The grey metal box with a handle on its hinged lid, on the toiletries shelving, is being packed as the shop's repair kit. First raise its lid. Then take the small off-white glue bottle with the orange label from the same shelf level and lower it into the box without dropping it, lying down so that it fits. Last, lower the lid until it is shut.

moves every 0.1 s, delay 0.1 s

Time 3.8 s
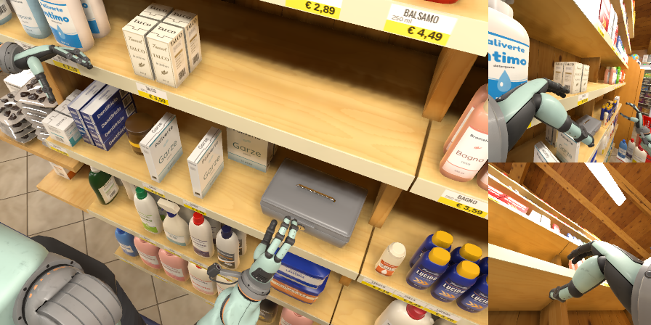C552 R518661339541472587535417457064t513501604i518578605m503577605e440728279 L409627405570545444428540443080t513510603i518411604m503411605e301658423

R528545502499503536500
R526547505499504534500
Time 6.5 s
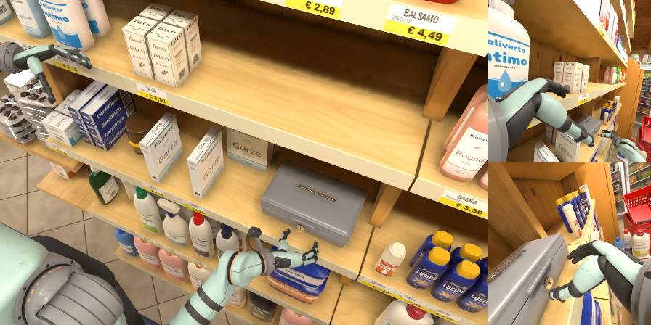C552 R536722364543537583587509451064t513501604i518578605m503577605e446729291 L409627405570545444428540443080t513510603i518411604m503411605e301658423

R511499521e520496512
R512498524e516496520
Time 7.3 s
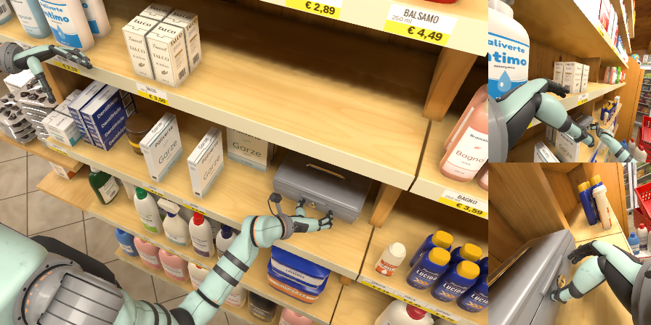C552 R549723389541537583587510452065t511500604i517578605m503577605e462723310 L409627405570545444428540443080t513510603i518411604m503411605e301658423

R513498526500498501500t504502501
R511498522501498501500
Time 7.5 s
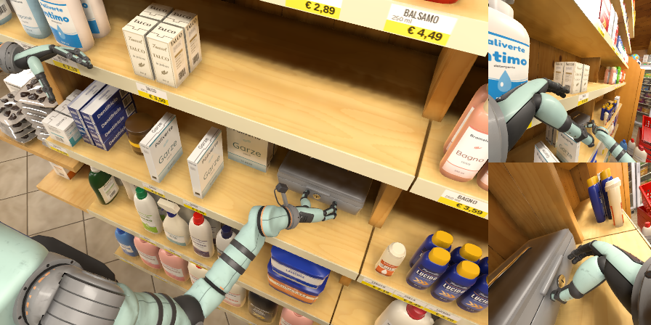C552 R552723395540537584588511453065t511500604i517578605m503577605e466721316 L409627405570545444428539443080t513510603i518411604m503411605e301658423

R509498518501498502500t504501501
R507499515502497504500
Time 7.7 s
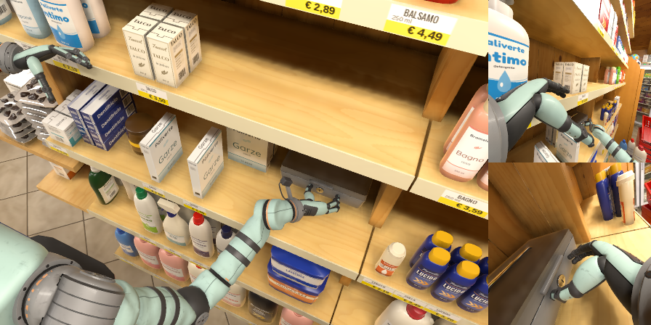C552 R555722400539537585588512455064t511501604i518578605m503577605e468718320 L409627405570545444428540443080t513510603i518411604m503411605e301658423

R506499512502496506500t505501500
R505499511503496508500i502499501
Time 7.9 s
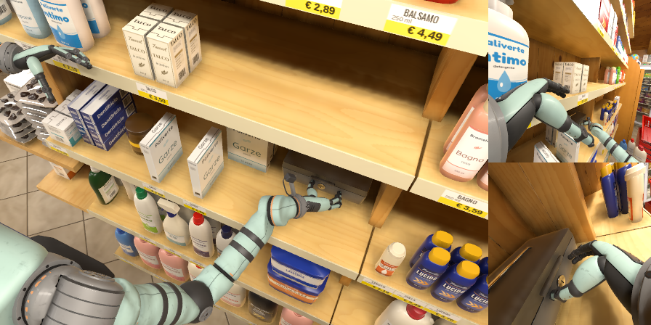C552 R556722402536537586589515456064t512501605i516578605m503577605e470716322 L408626405570545444428540443080t513510603i518411604m503411605e301658423

R506501512505495510500
R506502512505496511500
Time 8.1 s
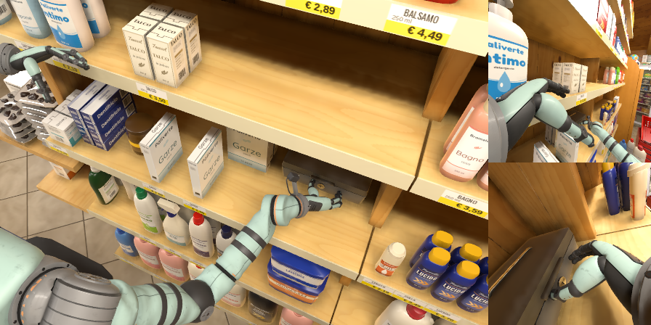C552 R556721402533537587589520458064t512501604i515578605m503577605e472715323 L407626404570545444428540443080t513510603i518411604m503411605e301658423

R506501512506497512500i503497501
R505499512506497513500t506501501i504496502
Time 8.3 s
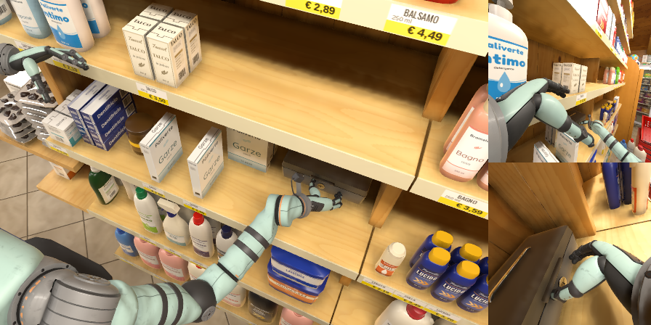C552 R557722402529536589587529460065t511501604i514580605m503577605e473714323 L408626404570545444428540443080t513510603i518411604m503411605e301658423

R505499512506497513500t509501501i505494502e511492504
R505498512507498512500e511492504
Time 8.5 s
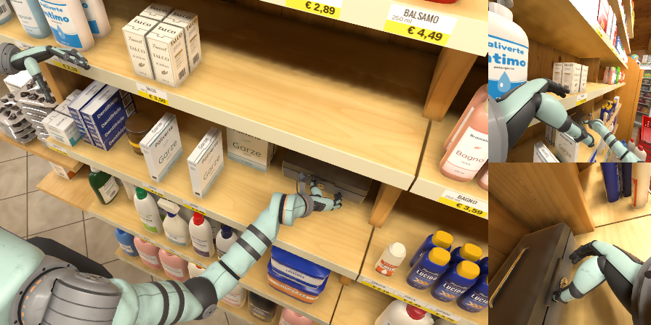C552 R557721403526536590584538460067t508500604i514581604m503577605e473714324 L408626404570545444428540443080t513510603i518411604m503411605e301658423

R506499511507499511500t505502500i506495501
R505500512506501510500t501509500i504491501m500497500
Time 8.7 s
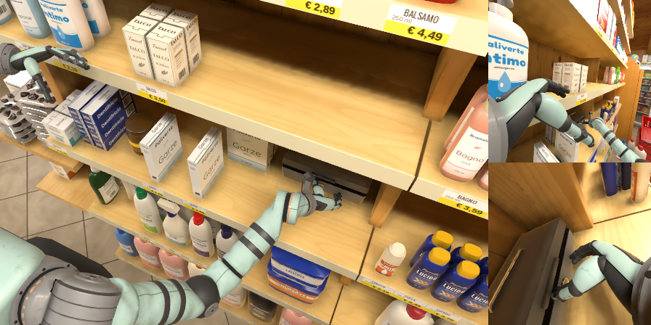C552 R557720403525534591578548461066t514501605i514582605m503577605e475712325 L408626404570545444428540443080t513510603i518411604m503411605e301658423

R504500512506503508500t500517500i503486502m500494500
R504499512505503506500t501516499i503485501
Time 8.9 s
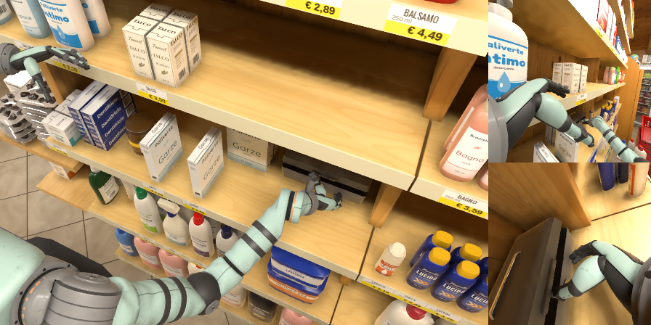C552 R558720403525533591574554460063t513504605i515582604m503577605e475712327 L408626404570545444428540443080t513510603i518411604m503411605e301658423

R503499511504502504500t501506500i503487501m500498500
Rt501496500i503491501m500501500
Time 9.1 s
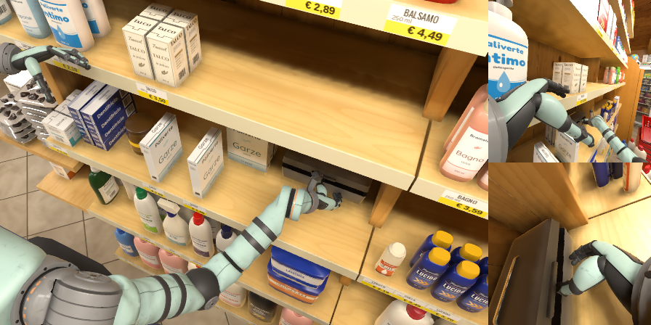C552 R559720403529532590569559457046t512517604i514580605m503572605e474711329 L408626404570545444428540443080t513510603i518411604m503411605e301658423

Rt501491501i503493501m500503500
Rt502490500i503494501
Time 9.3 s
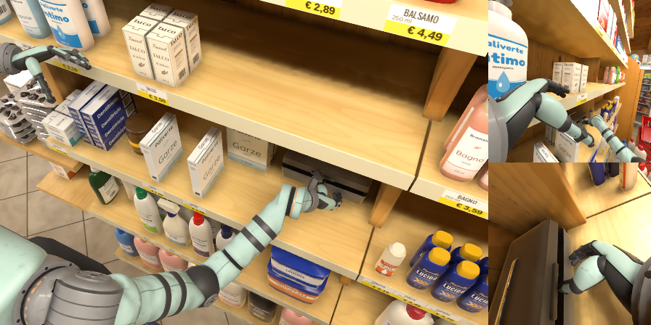C552 R559720403530531590568560457047t511517604i514579605m503573605e474711329 L408626404570545444428540443080t513510603i518411604m503411605e301658423

Rt502490500i503495501m500503500 L501500504
Ri503495501
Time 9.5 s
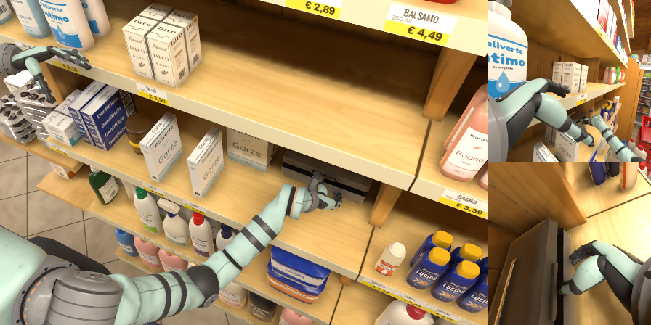C552 R559720403530531590568560457054t511512605i514580604m503575605e474711330 L408626404570545444428540443080t513510603i518411604m503411605e301658423

R502500510t501493500
Ri503495501
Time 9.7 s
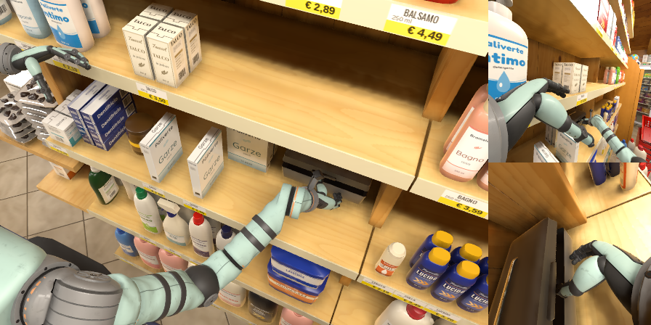C552 R558720403530531590568560457057t512509605i514581604m503576605e474711330 L408626404570545444428540443080t513510603i518411604m503411605e301658423

R502500508500498498500t501494500m500501500
R502500506497499495500
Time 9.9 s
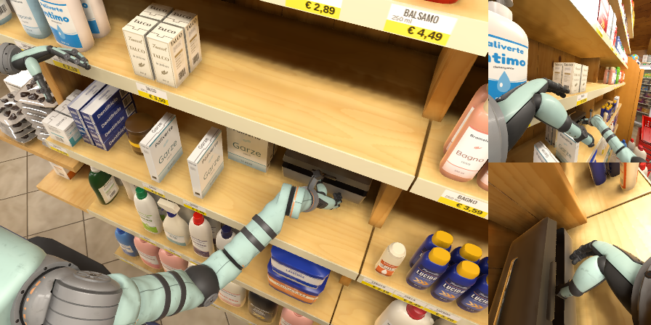C552 R558720403530531590568560457059t511507605i514581604m503576605e474711330 L408626404570545444428540443080t513510603i518411604m503411605e301658423

R502498503494501491500t502492499i504499501m500504500
R502497499492502488500
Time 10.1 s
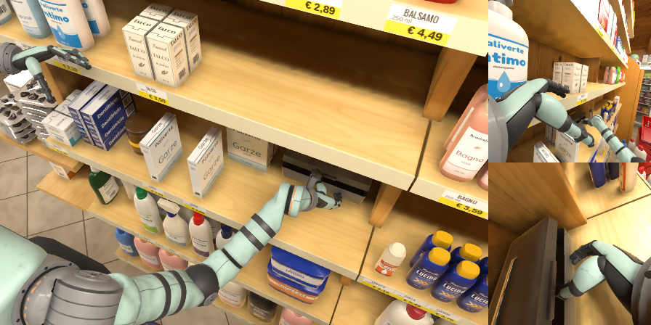C552 R559720404533534588570554453061t511505605i513580604m503577605e473711330 L408627405570545444428540443080t513510603i518411604m503411605e301658423

R501494497491502486500t502492499
R500492497490502485500t502493500i503499501
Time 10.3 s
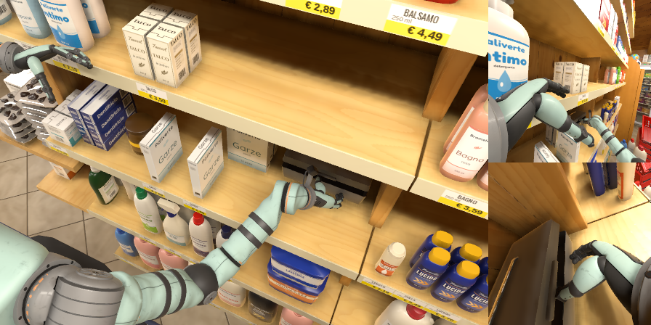C552 R559720403537536586572547449066t511502604i515582604m503579605e473712330 L409627406570545444428539443080t513510603i518411604m503411605e301658423

R499491498489502486500t503494500i503499501
R498491499489501486500t503495500i503498501
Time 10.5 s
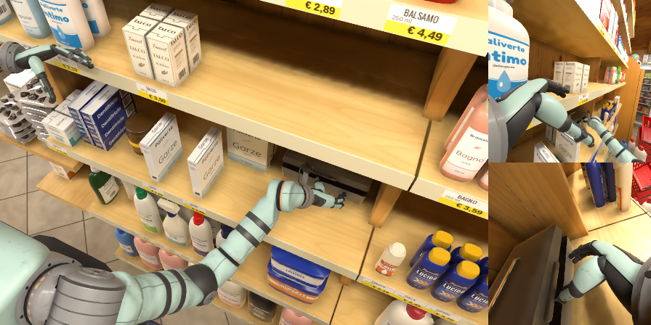C552 R560719403542539582576535444069t511499604i517581605m503580605e472712329 L409627406570545444428539443080t513510603i518411604m503411605e301658423

R498491499489501486500
R499492500489501486500t503497500i501499501e503499497
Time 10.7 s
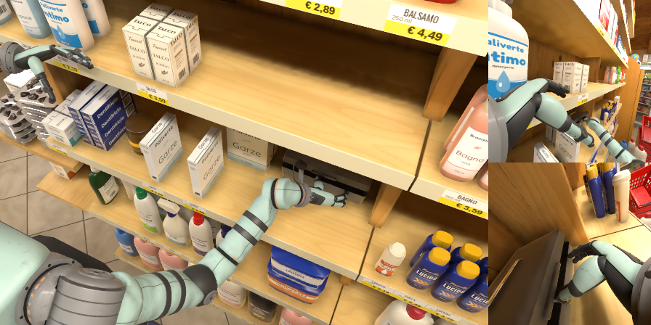C552 R560717402547541578578522441071t511497605i518581605m503580605e472713329 L409627405570545444428540443080t513510603i518411604m503411605e301658423

R499492500488501486500i499500500e504498496
R499492499488501486500t503499500
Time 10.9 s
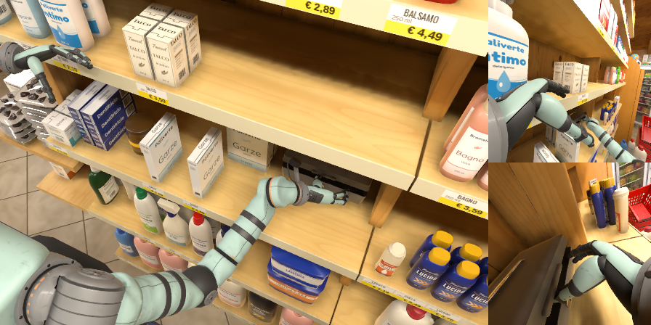C552 R560716402553543573579505439071t511496605i520580606m503580605e473712328 L409627405570545444428540443080t513510603i518411604m503411605e301658423

R498493501488501487500t502505501i498498500m501498500
R497493502488501487500t502515502i499492501m501495501
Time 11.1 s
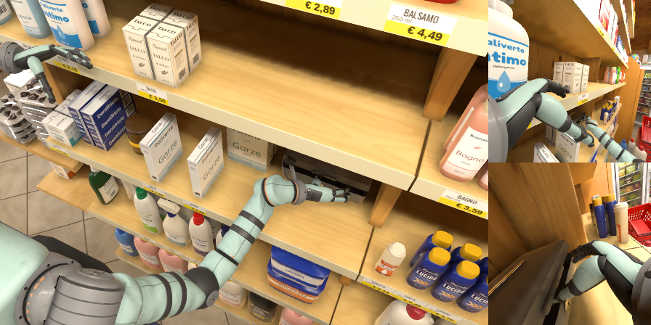C552 R560715402557544570579494439071t511496605i519580606m503580605e473712328 L409627405570545444428540443080t513510603i518411604m503411605e301658423

R497492502487502487500t502524501i499486501m500492500
R497492502487502488500t503524499i499486500m500492500
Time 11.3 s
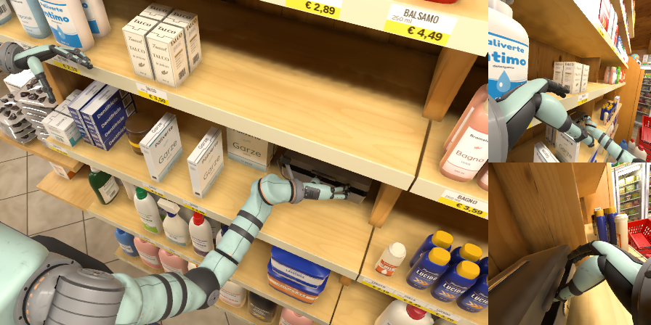C552 R560713402562544565578481440065t510501605i518578606m504578605e473712328 L409627405570545444428540443080t513510603i518411604m503411605e301658423

R498492502487501488500t502491499i500507499m500504500
R498493501487501488500t503481498
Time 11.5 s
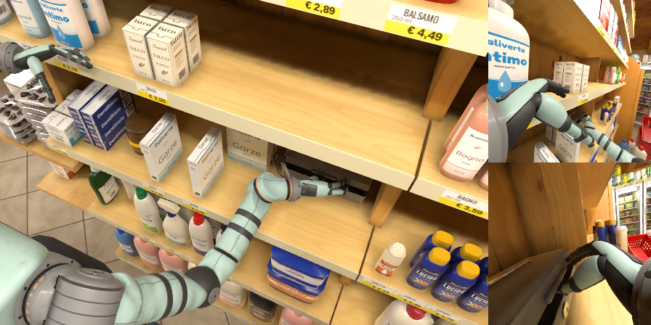C552 R559712403568545559574464442039t511518606i517566607m503572605e474711328 L409627406570545444428539443080t513510603i518411604m503411605e301658423

R498493500488501488500t503477497m500506500
R497493501488500488500t503488498i500503499
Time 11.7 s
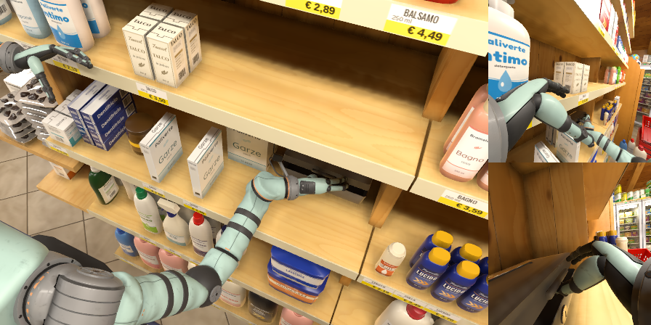C552 R560711403571544555570455445058t510506606i517575606m504577605e475711328 L409627406570545444428539443080t513510603i518411604m503411605e301658423

R497494502488496489500t502501500i500499500m500498500
R497495503487493491500t502514502i500494501m500495500
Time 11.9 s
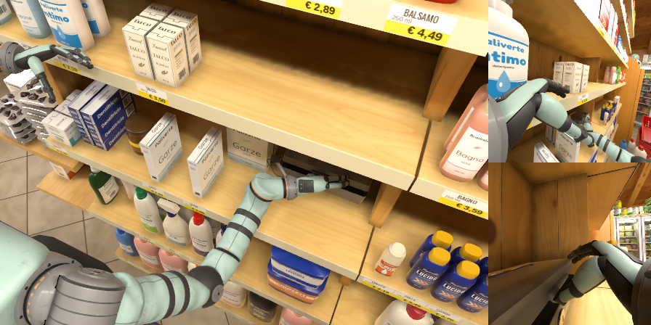C552 R559710403575542551566444450071t511496604i518579606m504579605e475711328 L409627405570545444428540443080t513510603i518411604m503411605e301658423

R497495503487492493500t502523501i500488500m500492499e513497487
R498495504488491494500t502526499i500486500m500492499
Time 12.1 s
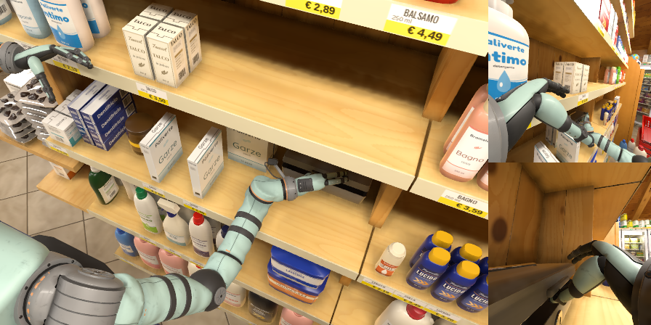C552 R559709404576542550564434460065t511499604i517577606m504577605e477711325 L409627405570545444428540443080t513510603i518411604m503411605e301658423

R499495503487490493500t501496499i500504499m500503500
R499495503487490493500t501491499i500505499m500502500
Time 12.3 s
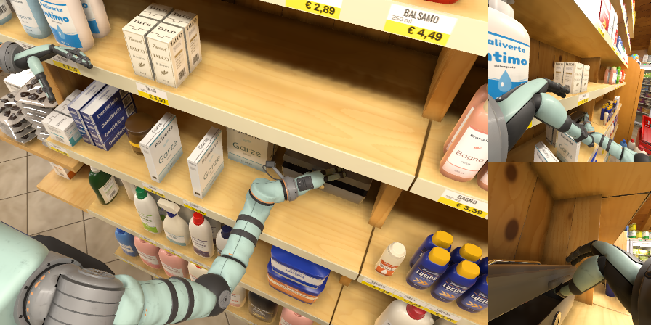C552 R558708405574543551562428471044t512513605i517568606m504572605e480710322 L409627406570545444428540443080t513510603i518411604m503411605e301658423

R499495503487490493500t501484499i500509499m500505500
R499495503487490494500i500502499m500501500
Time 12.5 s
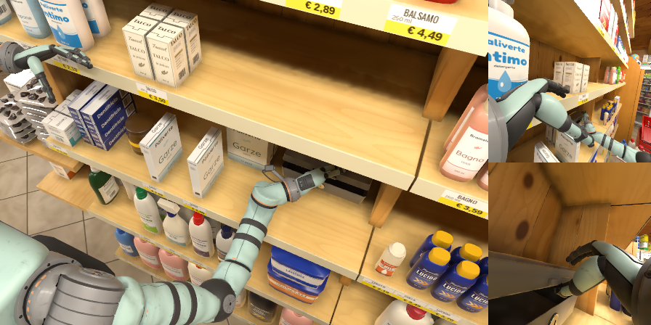C552 R558708406573545552560422483054t511507605i518572606m504574605e483709319 L409627405570545444428540443080t513510603i518411604m503411605e301658423

R498495503487490494500t503494499i500502500
R497495504487490493500t503499500
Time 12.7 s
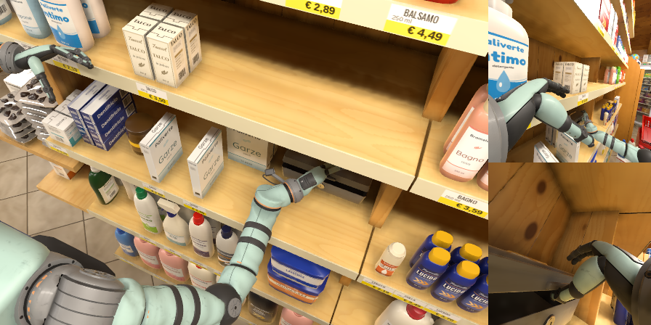C552 R558707407571547553556417499064t511499604i518575605m504575605e488706314 L409627405570545444428539443080t513510603i518411604m503411605e301658423

R497495504488490493500t503501500
R498494504488490494500t502502501i500499500m500499500
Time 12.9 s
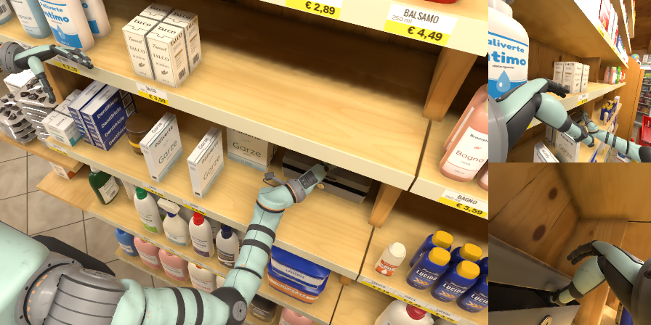C552 R558707408570548553552415509066t512497603i518575605m504575605e489705313 L409627405570545444428539443080t513510603i518411604m503411605e301658423

R498494504487490494500t501510501i500495500m500498500
R498494504487490493500t501521501i500488500m500494500
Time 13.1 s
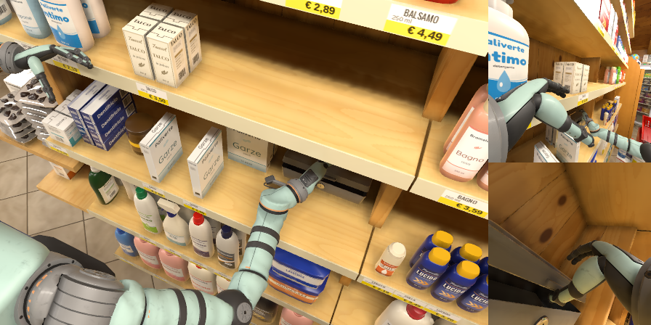C552 R558706409568550554546414521065t513497604i518575605m504575605e492702311 L409627405570545444428539443080t513510603i518411604m503411605e301658423

R498494504487490493500t501532498i500482499m500491499
R499495504487491493500t499502500i500503500m500501500e516478495
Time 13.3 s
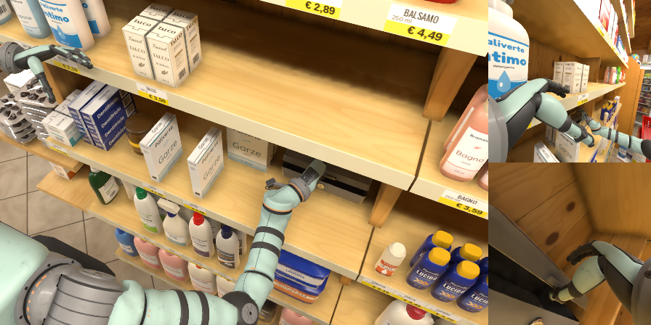C552 R557705410567552553540414533056t513503604i518570605m504573605e495699309 L409627405570545444428540443080t513510603i518411604m503411605e301658423

R499496503489492495500e513480497
R499495503492494497500t499487500e508486498
